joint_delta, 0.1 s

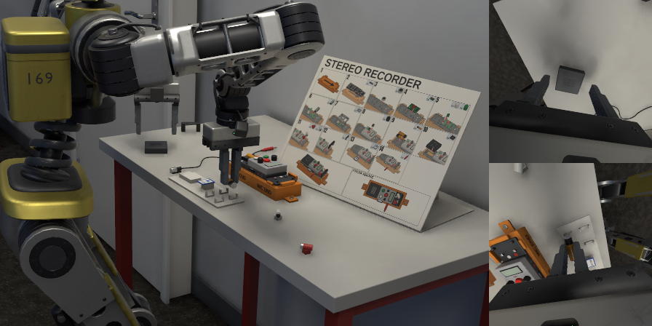R joints 103 11 -120 115 -89 60 2, 317 -15 47, 0 0 -100, -99 -13 0, 13. L joints 104 101 -124 137 -103 77 -64, 243 344 52, -2 -6 -100, 98 -21 0, 76. Torso joints 391. Base. Camera -181 -1461 615, 32 89 -33, 94 -33 4

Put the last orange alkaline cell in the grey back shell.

R519496505499524500582494 L502502504502504505499500 T497 B500500500
